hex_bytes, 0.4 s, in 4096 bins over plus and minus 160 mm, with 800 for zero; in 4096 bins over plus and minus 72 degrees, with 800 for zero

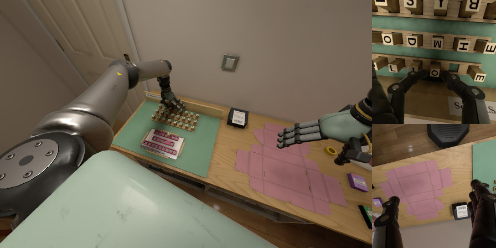R 366 338 162, 0 100 0, -88 0 47, 126, tips 0 -75 145, 23 74 147, 0 74 147, -23 74 147. L -117 651 653, 8 100 -3, -94 8 34, 24, tips 0 22 145, 23 -102 129, 0 -20 147, -23 -102 129. Base. Head 28 53. Camera 713, 0 80 60, 100 0 0

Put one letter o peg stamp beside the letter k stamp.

8008008008008008000008008008008008008008008008008008008007FA80E880800800800FF58007A3801800800800800868801800800800800800800800800
